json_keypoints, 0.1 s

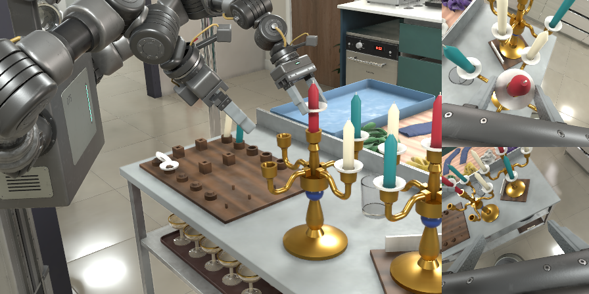R 498 -276 525, 55 30 -78, 39 -92 -8, 110. L 675 118 393, 45 -40 -80, -65 -76 1, 64. Camera 542 -1300 889, -6 92 -39, 100 4 -7
{"right": {"points": [431.5, -312.5, 618.5, 472.1, -216.8, 530.1, 522.9, -336.0, 520.0]}, "left": {"points": [620.3, 166.2, 489.0, 647.3, 86.5, 393.6, 702.1, 150.2, 393.0]}}

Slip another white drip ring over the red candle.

{"right": {"points": [431.3, -312.9, 618.5, 471.9, -217.2, 530.1, 522.7, -336.5, 519.9]}, "left": {"points": [619.8, 165.4, 453.8, 647.5, 86.6, 358.5, 701.0, 148.4, 357.9]}}
